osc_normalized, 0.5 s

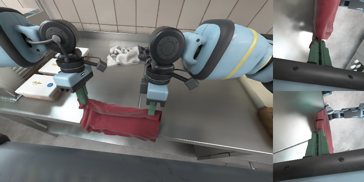R 356 -29 84, -30 2 -95, -95 5 30, 3. L 376 220 83, -30 2 -95, -95 6 30, 3. Base. Head 6 53. Camera 198 7 396, 60 6 -79, 10 -100 0

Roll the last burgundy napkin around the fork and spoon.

[0.485, -0.023, -0.093, -0.013, -0.205, 0.000, 1.00, 0.480, -0.026, -0.094, -0.013, -0.189, 0.000, 0.97, 0.000, 0.000, 0.000, 0.000, 0.000]
